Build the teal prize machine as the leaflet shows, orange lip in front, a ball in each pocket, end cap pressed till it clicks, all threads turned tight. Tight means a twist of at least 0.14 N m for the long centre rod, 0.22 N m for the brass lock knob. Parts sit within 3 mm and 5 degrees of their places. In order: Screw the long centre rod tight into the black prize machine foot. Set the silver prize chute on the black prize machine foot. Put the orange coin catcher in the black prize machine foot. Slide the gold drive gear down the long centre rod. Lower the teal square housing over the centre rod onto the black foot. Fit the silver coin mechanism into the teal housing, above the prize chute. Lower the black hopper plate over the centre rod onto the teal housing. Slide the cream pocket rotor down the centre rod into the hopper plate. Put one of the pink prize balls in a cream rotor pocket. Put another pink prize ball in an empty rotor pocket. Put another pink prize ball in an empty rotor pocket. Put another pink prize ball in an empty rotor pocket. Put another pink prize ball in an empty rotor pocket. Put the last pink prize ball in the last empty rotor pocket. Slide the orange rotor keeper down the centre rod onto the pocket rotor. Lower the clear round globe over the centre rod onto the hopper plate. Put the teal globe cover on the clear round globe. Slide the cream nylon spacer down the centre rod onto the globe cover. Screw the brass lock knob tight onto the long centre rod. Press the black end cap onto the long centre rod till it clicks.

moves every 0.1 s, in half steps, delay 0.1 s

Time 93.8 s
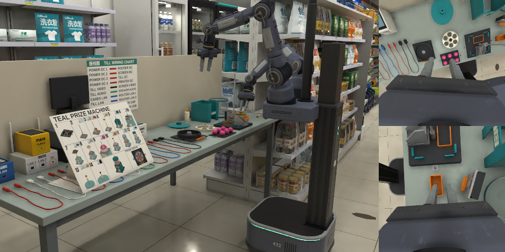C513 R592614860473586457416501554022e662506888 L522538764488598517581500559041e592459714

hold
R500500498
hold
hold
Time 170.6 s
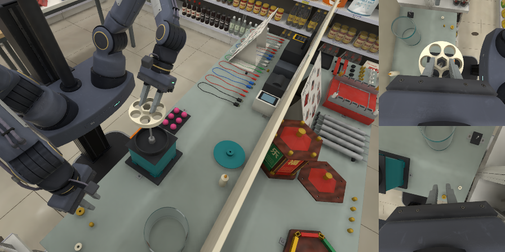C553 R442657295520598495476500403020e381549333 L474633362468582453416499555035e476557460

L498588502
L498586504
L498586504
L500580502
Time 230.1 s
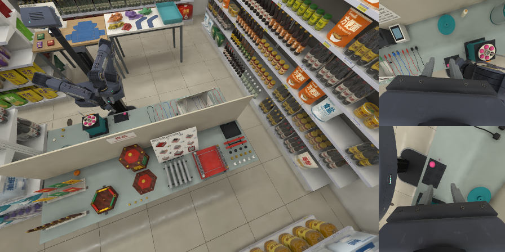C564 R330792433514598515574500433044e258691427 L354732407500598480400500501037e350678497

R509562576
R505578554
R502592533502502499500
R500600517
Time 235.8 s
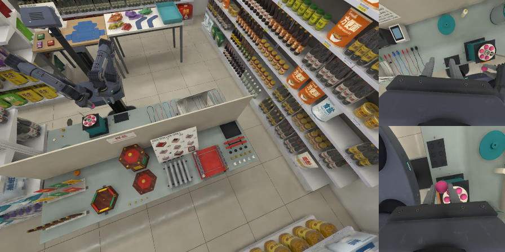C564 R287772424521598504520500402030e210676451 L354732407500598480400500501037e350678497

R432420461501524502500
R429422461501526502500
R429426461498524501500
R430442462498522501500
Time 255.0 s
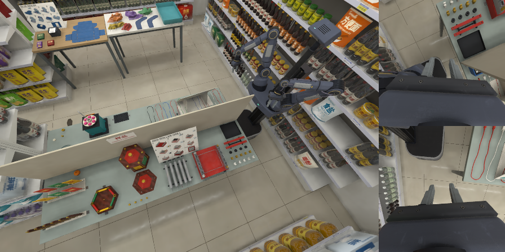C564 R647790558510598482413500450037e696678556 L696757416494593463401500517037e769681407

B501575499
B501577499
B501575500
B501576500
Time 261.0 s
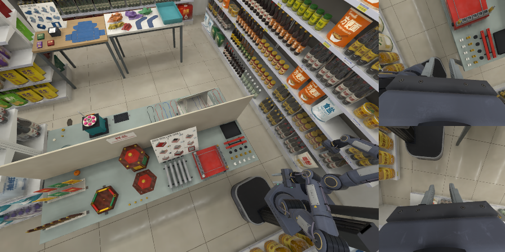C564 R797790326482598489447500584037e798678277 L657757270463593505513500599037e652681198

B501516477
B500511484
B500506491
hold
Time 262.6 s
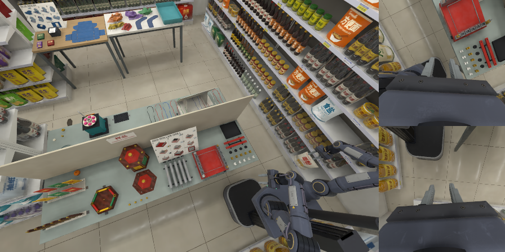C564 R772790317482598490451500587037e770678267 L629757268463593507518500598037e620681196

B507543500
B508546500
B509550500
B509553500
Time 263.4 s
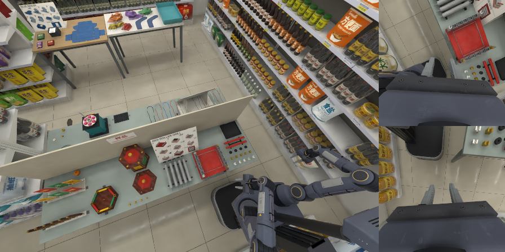C564 R727790309482598490451500587037e725678260 L585757260463593507518500598037e575681188

B511565501
B511566500
B512568500
B512568500
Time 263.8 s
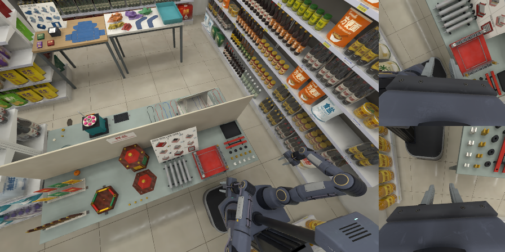C564 R698790304482598490451500587037e696678255 L555757255463593507518500598037e546681183

B512570500
B512572500
B512573500
B513574500
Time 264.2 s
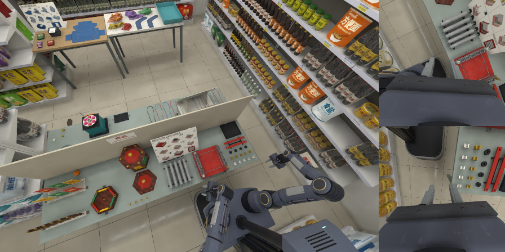C564 R667790299482598490451500587037e665678249 L525757250463593507518500598037e516681177

B513575501
B512573501
B513577500
B513575500
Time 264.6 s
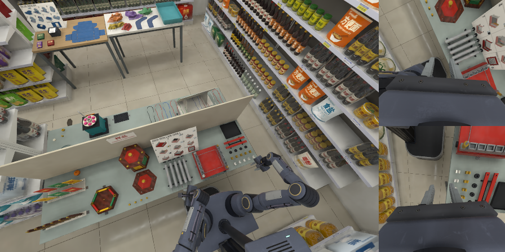C564 R635790293482598490451500587037e633678244 L492757244463593507518500598037e483681172

B513577500
B513577500
B513574500
B513575500
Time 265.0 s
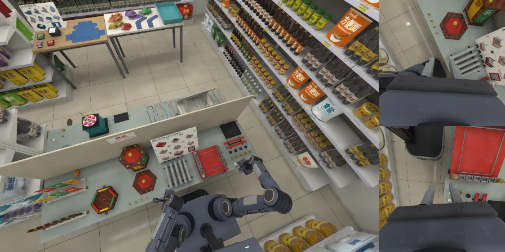C564 R602790287482598490451500587037e600678238 L459757238463593507518500598037e450681166

B513574500
B512572501
B512573501
B512571500
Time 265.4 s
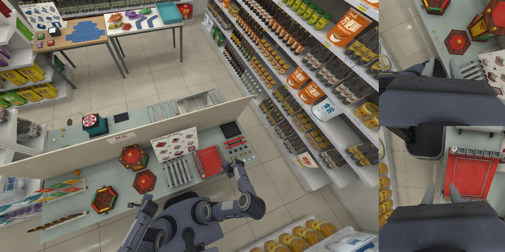C564 R570790282482598490451500587037e568678233 L427757233463593507518500598037e418681160

B512569500
B512567500
B511565500
B511565500
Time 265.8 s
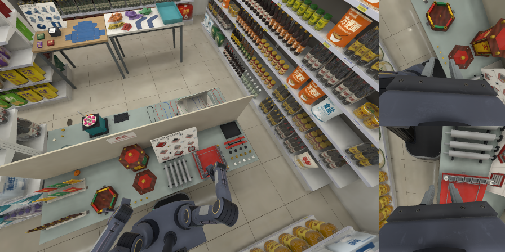C564 R541790277482598490451500587037e539678227 L398757228463593507518500598037e389681155

B511564500
B510561500
B510557501
B510555501
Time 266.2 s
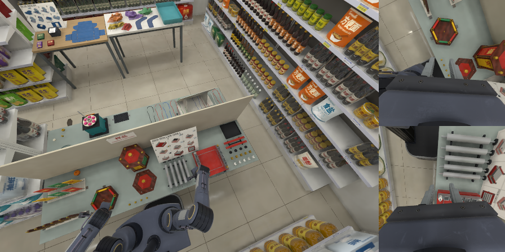C564 R514790272482598490451500587037e512678223 L371757223463593507518500598037e363681150

B509554500
B508550500
B508548500
B508544500
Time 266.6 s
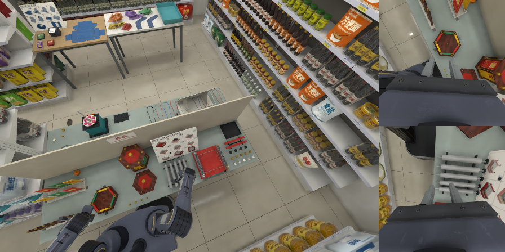C564 R492790268482598490450500587037e490678219 L349757219463593507518500598037e341681146

B507541500
B506538500
B506534500
B506532500
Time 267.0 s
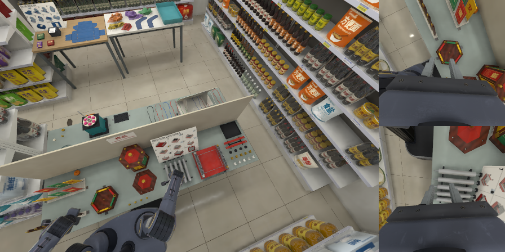C564 R475790265482598490450500587037e473678216 L333757216463593507518500598037e324681143

B505528500
B504524500
B503521500
B503517500
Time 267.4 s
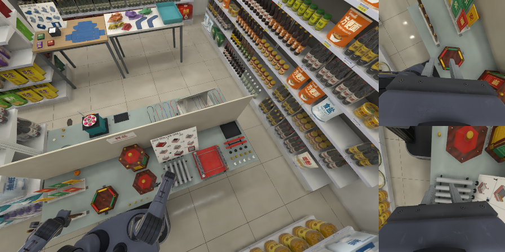C564 R464790263482598490450500587037e463678214 L322757214463593506518500598037e313681141

B502514500
B502510500
B501507500
hold
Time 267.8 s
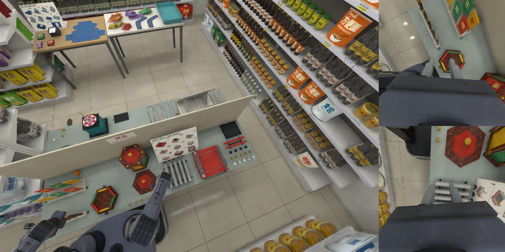C564 R459790263482598490450500587037e458678213 L317757213463593507518500598037e308681141

hold
hold
hold
hold
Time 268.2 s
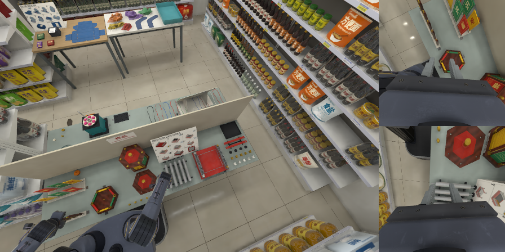C564 R460790262482598490450500587037e458678213 L317757213463593506518500598037e308681141

L488508511499508498529
L476520528500518497500
L463530544499528496500
L456536555498534494500
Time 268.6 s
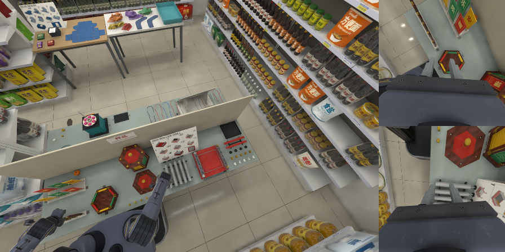C564 R460790262482598490450500587037e458678213 L312761219466593510529500596037e309680143

L452538560498538494500
L451540561498538494500
L449540560498538494500
L451540558498538494500
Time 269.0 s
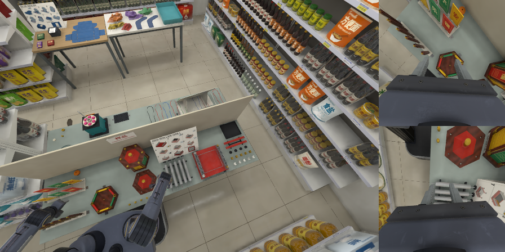C564 R460790263482598490450500587037e458678213 L302770232474595516555500584066e309678154

L449542560496540495500
L451540558496540495500
L451540558496538495500
L451540558498538497500
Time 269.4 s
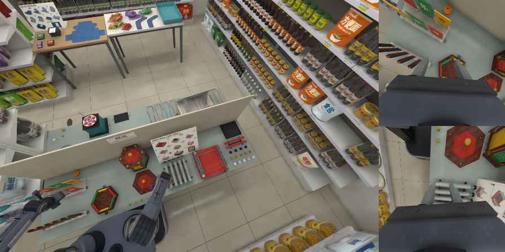C564 R459790263482598490450500587037e458678213 L291779245484597519577500564066e305678169

L450540557498538497500
L452540556495538496500
L450540557495536496500
L452540556496530498500
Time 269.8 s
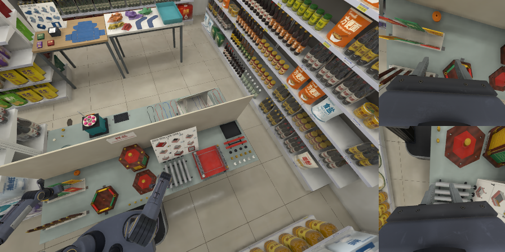C564 R459790263482598490451500587037e458678213 L280788258492598519591500540066e298684185

L448542561499518498500
L441548568
L436552572
L436552572501500502500
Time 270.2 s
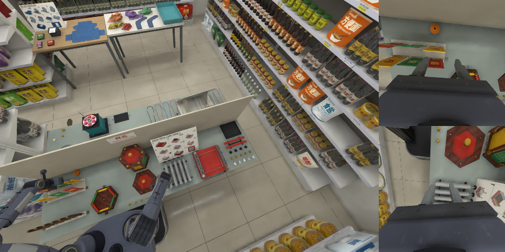C564 R459790263482598490451500587037e458678213 L268799273495598518594499533066e289696200

L438554571
L440556567
L452560553
L467560537
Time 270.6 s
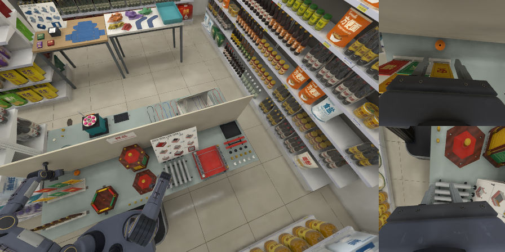C564 R459790263482598490450500587037e458678213 L255811287494598518595500532066e283712214

L484554519
L495542506
L500524500
hold
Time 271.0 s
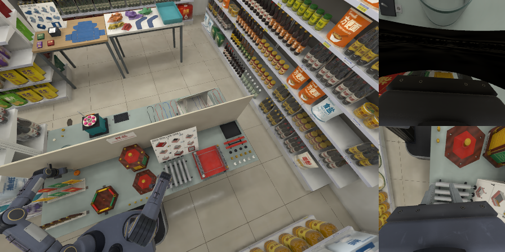C564 R459790263482598490450500587037e458678213 L253821289494598518595500533066e281720218

hold
hold
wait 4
L500522497
L502548499503500500500
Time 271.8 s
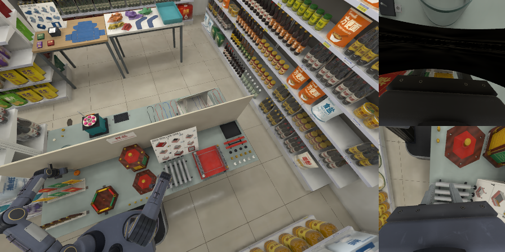C564 R459790263482598490450500587037e458678213 L253821289494598519594500533066e281721218

L502570499
L503578498501498502500
L503578498501498502500
L502572499503500500500
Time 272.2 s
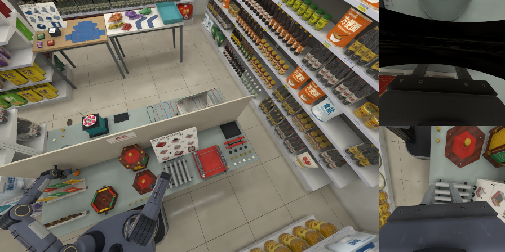C564 R459790263482598490450500587037e458678213 L254837289493598519594500533066e280730222

L500554500
L500536497
L500518497
L500508497501500502460
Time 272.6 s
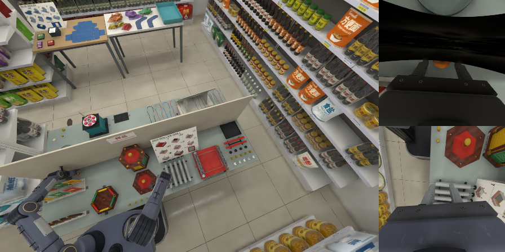C564 R460790262482598490450500587037e458678213 L254847289493598520594500533066e279737224

L500506500501500502460
L500506500503500500460
L502506499504500502460
L502506499504500502460
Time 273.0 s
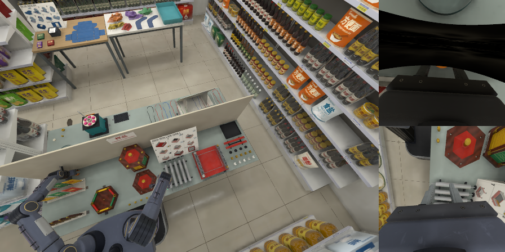C564 R460790263482598490450500587037e458678213 L254847289494598519594500533044e279736224

L499502498500500500490
L501510494497500500490
L502510496497500500490
L501510494498500501490
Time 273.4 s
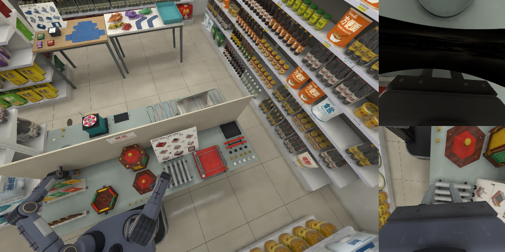C564 R459790263482598490450500587037e458678213 L253845290494598520594499533038e278736224

hold
L501508494
L501506494
L501504494
L501502494
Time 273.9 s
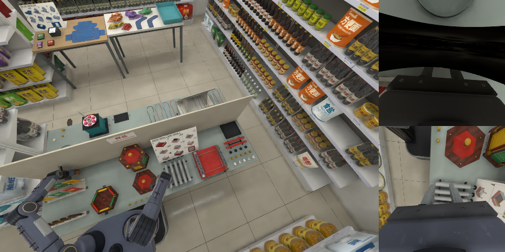C564 R459790263482598490450500587037e458678213 L253845290494598520594499533038e278736223

L502500496
L502500496
L502500496498500501529
hold
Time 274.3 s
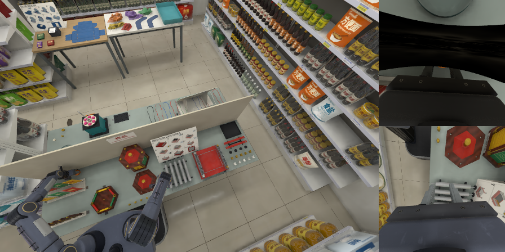C564 R459790263482598490450500587037e458678213 L253845290494598520594499533037e279735224

hold
hold
hold
hold
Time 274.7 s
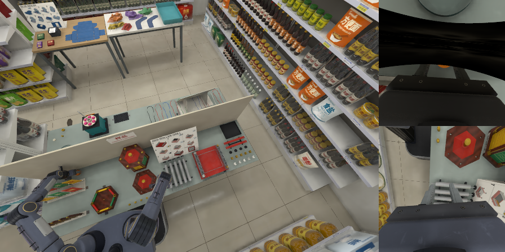C564 R459790263482598490450500587037e458678213 L253845290494598519594499533066e279736224

hold
hold
L500478497
L500460497
L500446500
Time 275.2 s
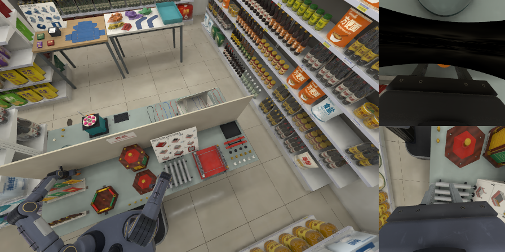C564 R459790263482598490450500587037e458678213 L253842289494598519594500533066e279732223

L502444499
L502440499
L502440499
L500442497
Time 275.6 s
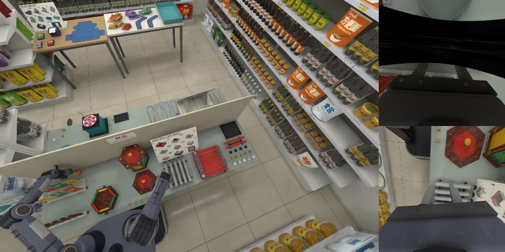C564 R459790263482598490450500587037e458678213 L254830290493598520594500533066e281724220

L499442498
L499450498
L500462497
L502480499
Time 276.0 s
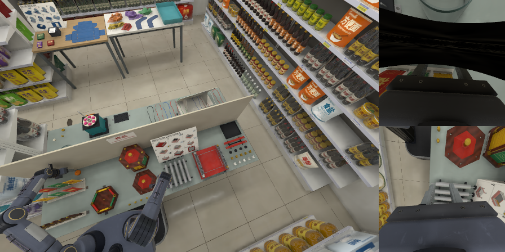C564 R459790263482598490450500587037e458678213 L253819289494598520594500533066e282718217

hold
hold
hold
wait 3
L500516497
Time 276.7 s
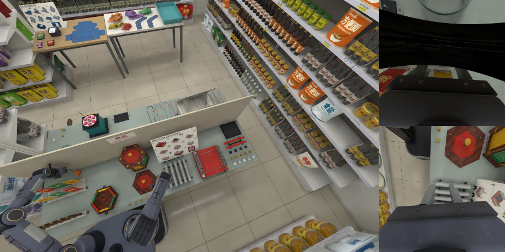C564 R459790263482598490450500587037e458678213 L254818290494598519594500533066e282718217

L502538499
L504558499
L506568501501500502500
L504572499
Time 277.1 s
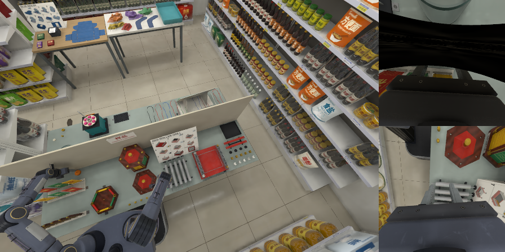C564 R459790263482598490450500587037e458678213 L254827290494598519594500533066e281724220

L504574499
L504566499
L503558498
L499540498
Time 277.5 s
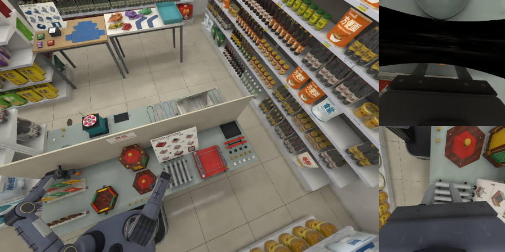C564 R459790263482598490450500587037e458678213 L255843290493598519594500533066e280734224

L500528497
L502512499
L502508499503500500500
L500506500503500500460
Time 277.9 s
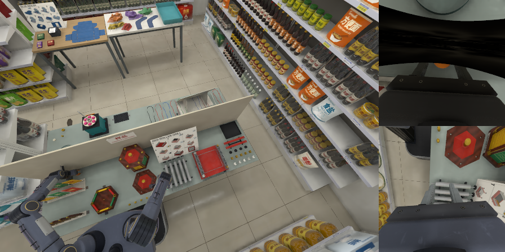C564 R460790262482598490450500587037e458678213 L255847290493598519594500533066e280736225

L502506499504500502460
L502506499504500502460
hold
L499506498504500502460
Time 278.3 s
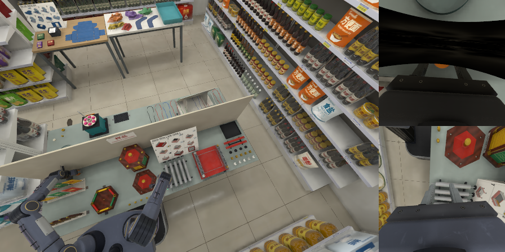C564 R459790263482598490450500587037e458678213 L255847290494598519594500533051e280736225

L499506498504500502460
L500512497501500502490
L500512497500500503460
L500512497500500503460
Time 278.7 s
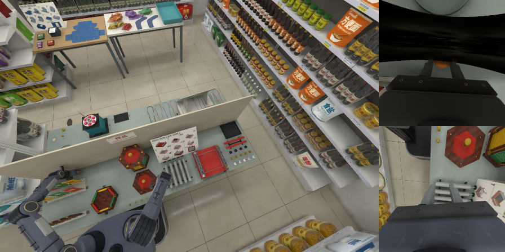C564 R460790262482598490450500587037e458678213 L255846290494598520594499533042e280736225

L500512497500500500460
hold
hold
hold
